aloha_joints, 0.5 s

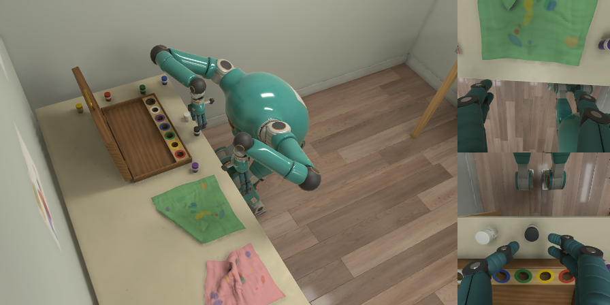R joints 142 54 -67 126 118 -94 14, 340 -41 89, 0 0 -100, -4 100 0, 45, tips 0 -32 145, 12 31 146, -12 31 146. L joints -54 105 124 121 -59 110 -41, 343 352 142, 0 0 -100, 0 -100 0, 126, tips 0 75 145, 12 -74 147, -12 -74 147. Torso joints 242. Base. Camera 940 1166 1554, -35 -52 -78, -88 47 8
[-0.941, 1.837, 2.170, 2.108, -1.035, 1.916, -0.719, 1.00, 0.000, 0.075, 0.145, 0.012, -0.074, 0.147, -0.012, -0.074, 0.147, 2.481, 0.949, -1.176, 2.203, 2.060, -1.633, 0.236, 0.36, 0.000, -0.032, 0.145, 0.012, 0.031, 0.146, -0.012, 0.031, 0.146, 0.242, 0.000, 0.000, 0.000]

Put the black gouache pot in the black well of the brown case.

[-0.940, 1.838, 2.170, 2.108, -1.035, 1.917, -0.718, 1.00, 0.000, 0.075, 0.145, 0.012, -0.074, 0.147, -0.012, -0.074, 0.147, 2.462, 0.953, -1.184, 2.228, 2.039, -1.620, 0.246, 0.35, 0.000, -0.030, 0.145, 0.012, 0.030, 0.146, -0.012, 0.030, 0.146, 0.242, 0.000, 0.000, 0.000]
